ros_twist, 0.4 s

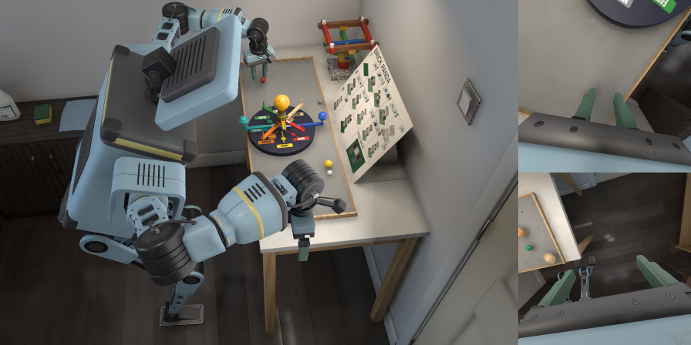R 445 -400 321, 0 0 -100, 0 -100 0, 110. L 439 490 89, 0 -1 -100, -97 -26 0, 33. Base. Camera 309 -994 1299, 5 63 -77, 99 -11 -3

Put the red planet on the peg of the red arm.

right_twist: {linear: {x: 0.000, y: 0.000, z: 0.000}, angular: {x: 0.00, y: 0.00, z: 0.00}}
right_gripper: {position: 0.110}
left_twist: {linear: {x: 0.043, y: 0.125, z: -0.060}, angular: {x: 0.00, y: 0.00, z: 0.00}}
left_gripper: {position: 0.033}
cmd_vel: {linear: {x: 0.000, y: 0.000}, angular: {z: 0.000}}
